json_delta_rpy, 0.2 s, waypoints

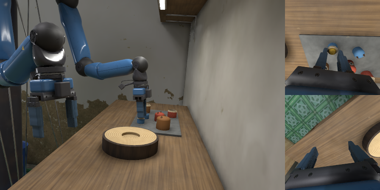R 454 -375 117, 14 -4 -99, 24 97 0, 94. L 550 111 52, 12 -1 -99, 1 100 -1, 32. Base. Camera 796 -844 309, -25 95 -17, 96 26 7

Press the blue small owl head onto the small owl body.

{"right": {"position": {"x": 0.3, "y": 0.1, "z": 0.7}, "rotation": {"roll": 0.0, "pitch": 0.0, "yaw": 0.5}}, "left": {"position": {"x": 0.3, "y": 0.9, "z": 8.7}, "rotation": {"roll": 0.2, "pitch": 0.4, "yaw": 0.4}}, "base": {"forward": -0.4, "left": 0.0, "turn_left": 0.0}}
